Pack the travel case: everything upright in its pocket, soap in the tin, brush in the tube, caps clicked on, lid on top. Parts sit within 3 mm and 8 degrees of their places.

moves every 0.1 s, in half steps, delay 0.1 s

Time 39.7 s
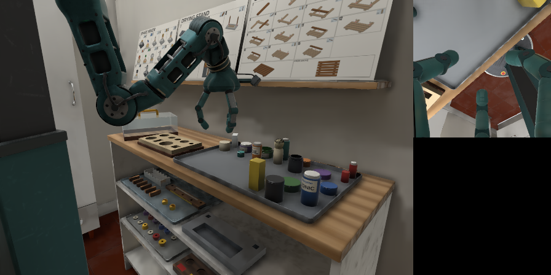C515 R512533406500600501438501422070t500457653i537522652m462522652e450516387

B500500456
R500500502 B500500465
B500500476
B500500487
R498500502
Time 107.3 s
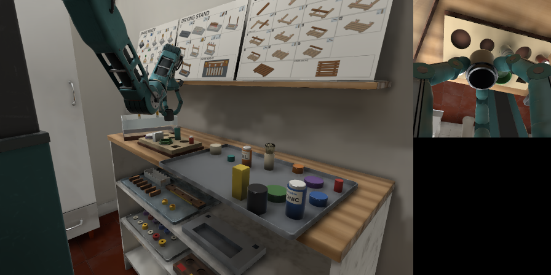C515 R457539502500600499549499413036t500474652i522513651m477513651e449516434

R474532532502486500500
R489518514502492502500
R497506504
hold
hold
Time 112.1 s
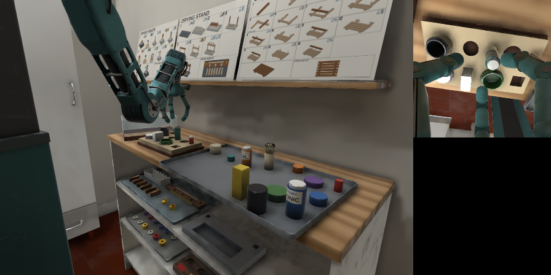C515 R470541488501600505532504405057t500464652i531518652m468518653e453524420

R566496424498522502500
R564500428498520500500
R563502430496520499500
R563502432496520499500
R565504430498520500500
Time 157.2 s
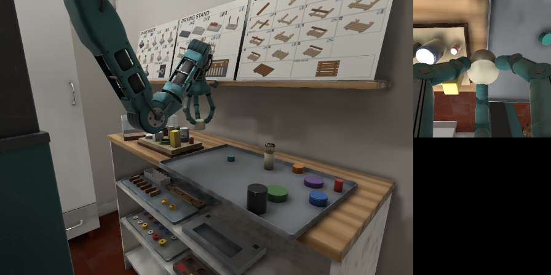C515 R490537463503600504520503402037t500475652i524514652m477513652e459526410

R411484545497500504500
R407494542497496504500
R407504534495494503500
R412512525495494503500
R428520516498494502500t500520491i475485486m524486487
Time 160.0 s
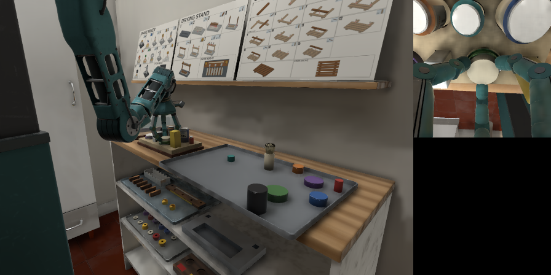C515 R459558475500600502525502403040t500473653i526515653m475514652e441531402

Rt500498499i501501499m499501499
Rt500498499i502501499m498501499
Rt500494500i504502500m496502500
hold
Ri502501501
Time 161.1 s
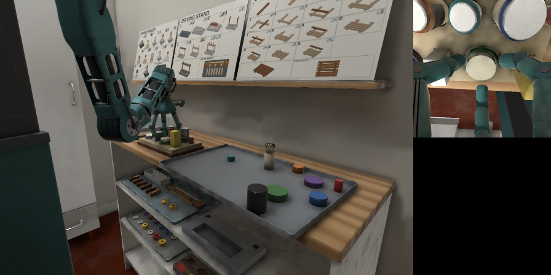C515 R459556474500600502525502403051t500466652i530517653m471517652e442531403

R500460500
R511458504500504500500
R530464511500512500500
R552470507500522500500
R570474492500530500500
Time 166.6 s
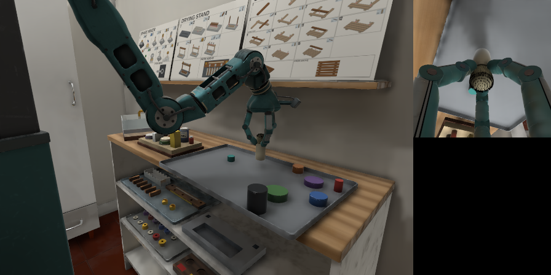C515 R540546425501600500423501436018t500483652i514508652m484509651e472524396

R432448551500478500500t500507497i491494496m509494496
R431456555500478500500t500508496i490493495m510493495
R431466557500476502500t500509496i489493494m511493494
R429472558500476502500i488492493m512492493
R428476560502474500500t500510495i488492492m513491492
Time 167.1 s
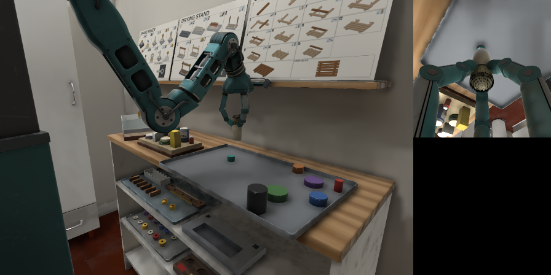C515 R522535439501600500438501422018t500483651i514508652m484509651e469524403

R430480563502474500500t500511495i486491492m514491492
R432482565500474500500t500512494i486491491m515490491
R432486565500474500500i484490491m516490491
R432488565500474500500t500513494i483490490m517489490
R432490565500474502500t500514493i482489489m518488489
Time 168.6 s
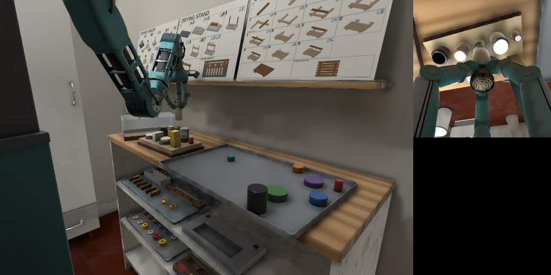C515 R468529492502600501501501400017t500484651i514508652m484509651e451518430

R433518567502478502500i472484479m528482478
R438526562502478500500t500522487i471483478m529482477
R449528550502482498500i470483477m530481476
R461526536500486500500t500523486i470482476m531481475
R476518522500490500500t500524486i469482475m532480474
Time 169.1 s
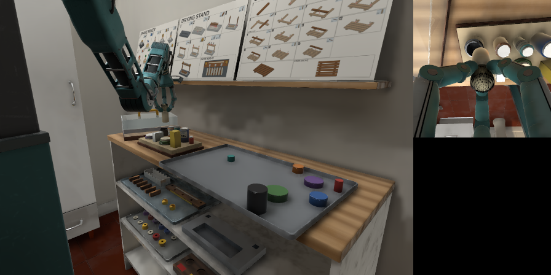C515 R453535506502600501518500402016t500485651i514508652m484509651e445516436

R490510510502496500500t500524485i468482474m532480473
Rt500519490i473485481m527483480
Rt500517491i476487483m524485482
Rm525485482
R500510500498498500500m525485482
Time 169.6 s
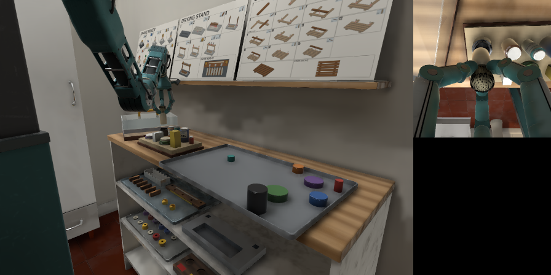C515 R451537508502600502520501402017t500484651i514508652m484509651e444516436

R502530500490496500500
R502540500490496500500
R502530500494498501500
R500524500m525485482
R500526500m525484482
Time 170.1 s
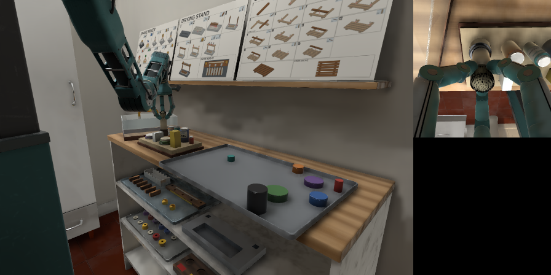C515 R452544508501600495523495403017t500484651i514508652m484509651e444516436

R500532498m525484482
R500536498m525484482
R500532500
R500526500
R500518500
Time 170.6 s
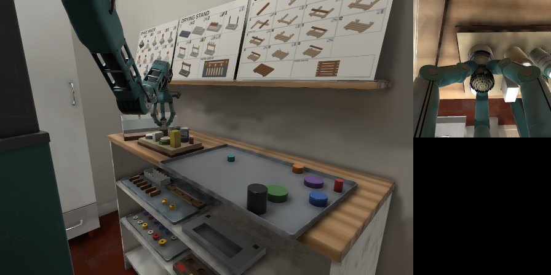C515 R452552508501600496523495403017t500484651i514508652m484509651e444518433

Ri476487484m525484482
Ri476487484m525484482
Rt500517492i476487484m525484482
Ri475487484m525484482
Rt500509496i487493493m513492492
Rt500500499i499500500m501500500
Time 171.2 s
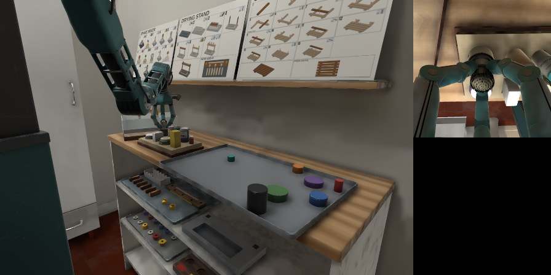C515 R452553508501600496523496403017t500484651i514508652m484509651e444518432

Rt500499500i501501500m499500500
Rt500499500i502501500m498501500
Rt500498500i502501500m498501500
Rt500497500i502501500m498501500
Rt500489500i510506500m492504500
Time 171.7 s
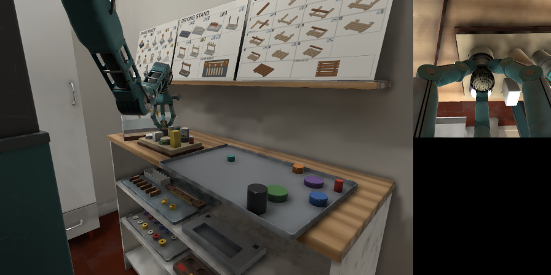C515 R452553508501600496523496403023t500481651i516509652m482511652e444518432

Rt500483501i514508500m488507501
Rt500481501i517510500m484509501
Rt500481501i517510500m483510500
Ri513508500
hold
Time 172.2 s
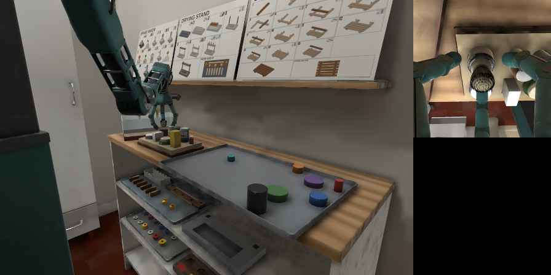C515 R452553508501600496523496403071t500456653i537521652m462522652e444518432

Rt500497500m497502500
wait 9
R500496500
R500492500
R509486495502500498500
R527482486503502496500
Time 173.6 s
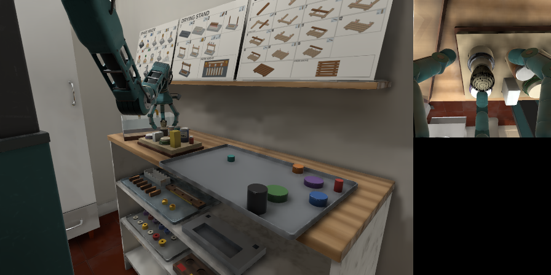C515 R452552508502600496523496403078t500453652i541524652m459524652e444518432

R546478472505506495500
R563474452509508494500
R568474435509510494500
R565476422507512497500
R560480415504514501500
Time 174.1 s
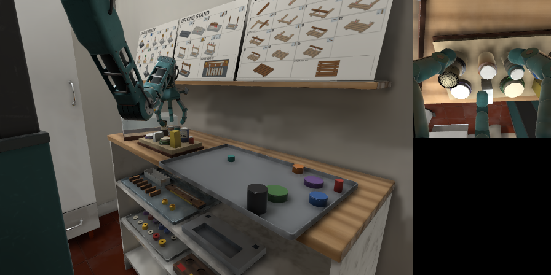C515 R466546497506600503516502401078t500453652i541524652m459524652e448523423

R559484407504516501500
R558486401502516502500
R561488399501516504500
R562492399501514504500
R562498399501514504500
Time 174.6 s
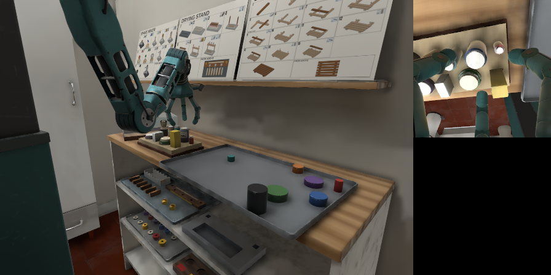C515 R481542472504600506502506400078t500453652i541524652m459524652e451528408

R562502399499514506500
R562504399499514506500
R562506399499516506500
R562510399499516504500
R562512401499514504500
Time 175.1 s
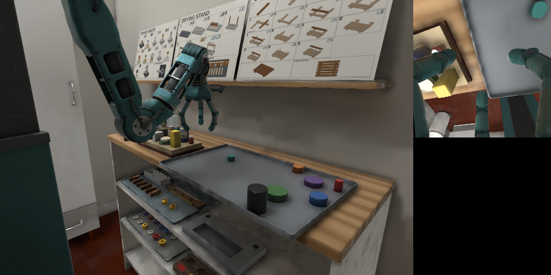C515 R497543446500600507489507401078t500453652i541524652m459524652e454530396

R560514401499512506500
R562518401499512506500
R562520401499514504500
R562520403501514504500
R562522401501512504500
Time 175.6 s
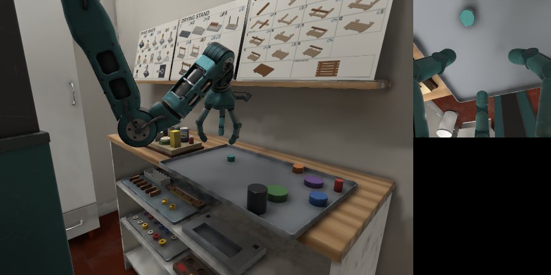C515 R513547420496600508477507403078t500453652i541524652m459524652e459530388

R562524401499512504500
R562526401500514502500
R562526403500514502500
R561528405499512504500
R559528407499512504500
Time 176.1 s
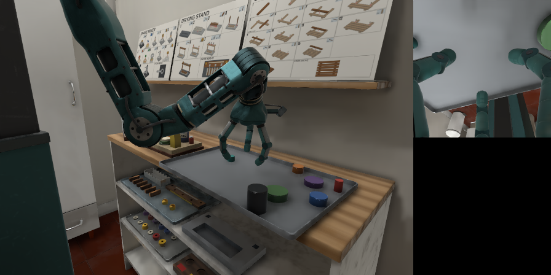C515 R529553395493599510466507406078t500453652i541524652m459524652e469526379

R556528410500512502500
R548526423500510500500
R536520443500508500500
R522512467
R511504486498502500500
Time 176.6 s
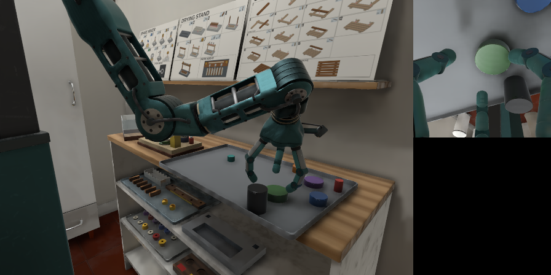C515 R541560375492599512457507410078t500453652i541524652m459524652e478521371

hold
hold
hold
hold
R496510499t500505500i496498500m504498500
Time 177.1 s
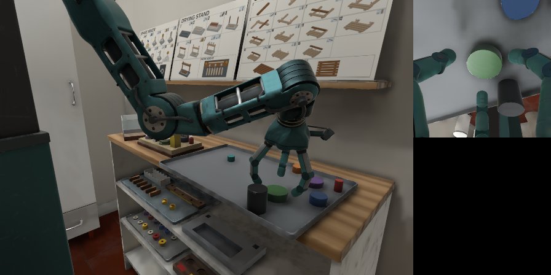C515 R542560374492599511457507410078t500453652i541524652m459524652e478520371

R494520499
R494526499t500505500i496498500m504498500
R496522499500502500500t500505500i496498500m504498500
R498518500t500505500i496498500m504498500
R500512500t500505500i496498500m504498500
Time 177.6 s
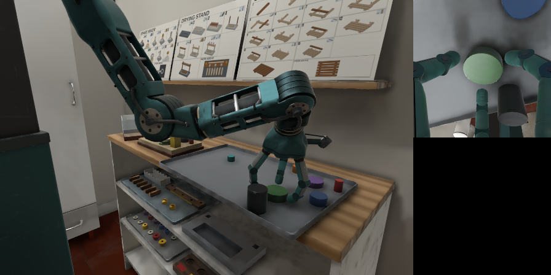C515 R541565374492599511456507410065t500460653i536521652m464521652e476522371

R500506500t500505500i496498500m504498500
R500502500t500505500i496498500m504498500
Rt500505500i496498500m504498500
Rt500505500i496498500m504498500
Rt500501500i500500501m504498500
Rt500506498i492496498m508496498
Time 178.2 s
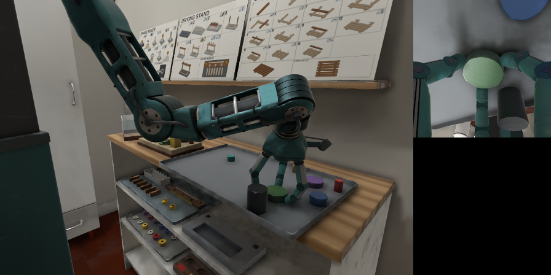C515 R541566374492599511456507410053t500467653i531518652m469518653e476522372

Rt500518493i478487491m522487491
Rt500529486i465480480m534480480
Rt500531485i462478477m537479477
R500498502m536479478
R494484511t500529486
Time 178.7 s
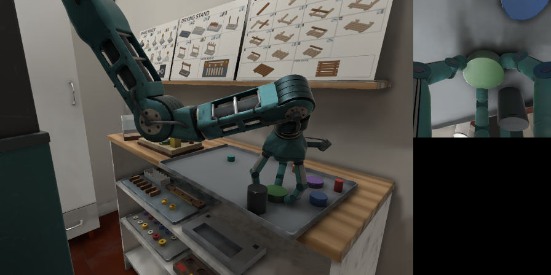C515 R541566374492599511456507410049t500470651i530517652m471517652e476522372

R486468524500498498500
R474450542
R463438558498498498500
R455438573499496496500
R449446582501494496500
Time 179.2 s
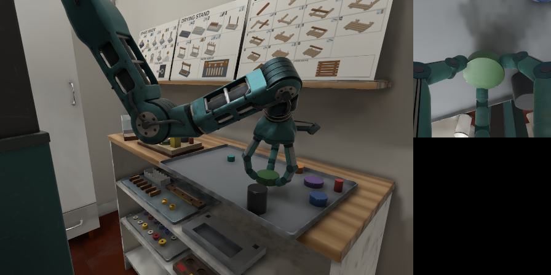C515 R535555384494599510458507410049t500470651i530517652m471517652e471525377

R442460587500492498500
R438474588500490498500
R433484590500488500500
R431488589500486500500
R429490589500484500500
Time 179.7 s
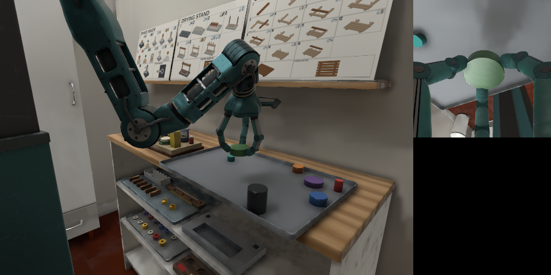C515 R519547407496599509466507406049t500470651i530517652m471517652e461529385

R427490589500482500500
R428490587500482500500
R426490584498480502500
R424490584498480502500
R425488582500480500500
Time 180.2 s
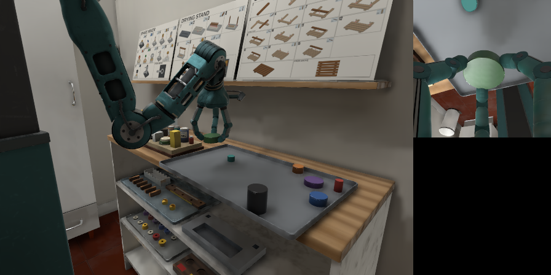C515 R500544429495600506482505402049t500470651i530517652m471517652e452531392

R425488582500478500500
R425486582500478500500
R424484584500478502500t500528487m537480478
R424484584500478502500m537480478
R427488582500478500500m537480478
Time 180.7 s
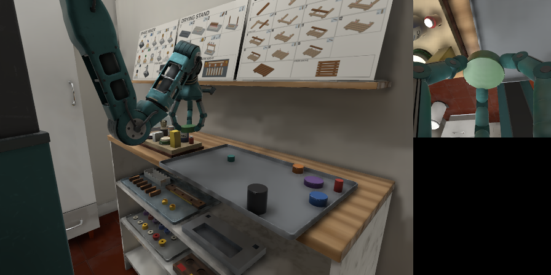C515 R480541450494600504501504400049t500470651i530517652m471517652e450531400

R427492582500478500500m537480478
R427500579500480500500m537481478
R435508572502480500500m537481478
R449514556502484500500m537481478
R467514539502488502500i463479478m537481478
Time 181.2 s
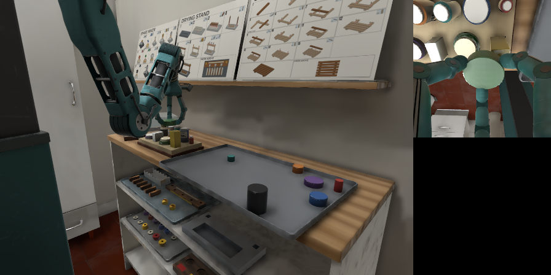C515 R462541470495600502520503402049t500470651i530517652m471517652e447529409

R484510520m537481478
Rm537481478
R500500500500500500500m537481478
Rm537481478
Rm537481478
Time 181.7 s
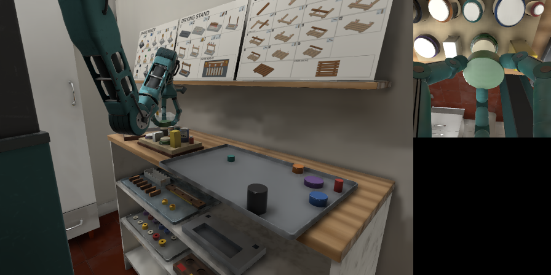C515 R459542474494600502523503403049t500470651i530517652m471517652e446528410

R500506500m537481478
R502530502502506502500m537481478
R501554504503512505500m537481478
R502566502m537481478
R500562500m537481478
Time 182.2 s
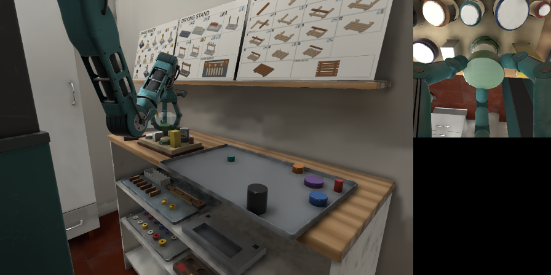C515 R459550475492600503518504402049t500470651i530517652m471517652e444530405

R500546500500500500500i462479478m537481478
R500528500i462479478m537481478
R500512502i462479478m537481478
R500506500i462479478m537481478
R500508500i462479478m537481478
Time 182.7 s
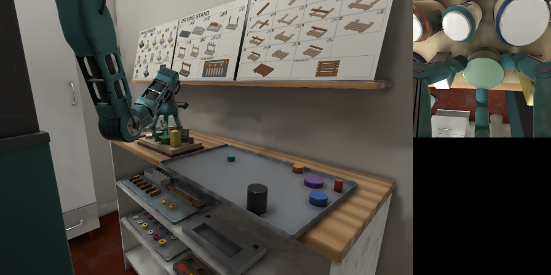C515 R459559475492600503518504402049t500470651i530517652m471517652e443531402

R500512498i462479478m537481478
R500516498i462479478m537482478
R500520500i462479477m537482478
R500520500i462479477m537482478
R500516500t500529486i463479479m536479479
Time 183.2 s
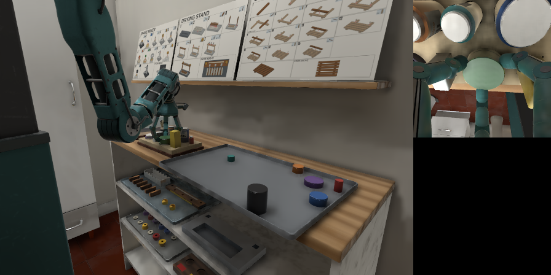C515 R459559475492600504518505402048t500470651i530517651m472516651e442531401

R500510500
R500502500
R500498500
R500494500
hold
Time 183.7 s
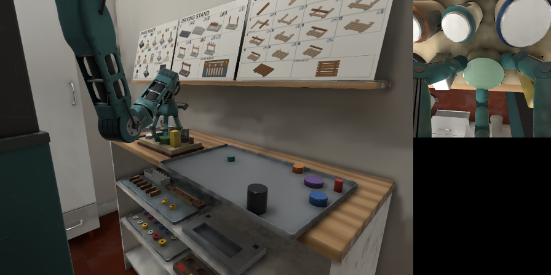C515 R459559475492600503518504402048t500470651i530517652m471516651e442531402

hold
hold
R500498500
hold
R500498500
hold
R500498500
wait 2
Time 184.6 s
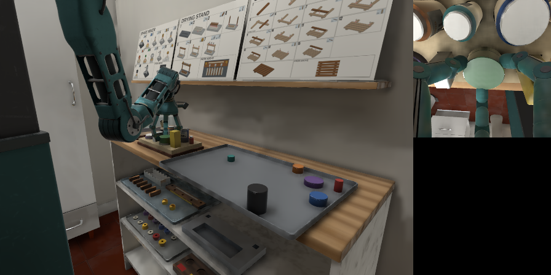C515 R459558475492600503518504402049t500470651i530517652m471516651e443531402

hold
R500502500t500515494i480488492m520489492
R500504500t500499500i499500500m501500500
Ri501500500m499500500
R500502500t500499500i501501500m499500500
Rt500499500i501501500m499500500
Rt500498500i501501500m499501500
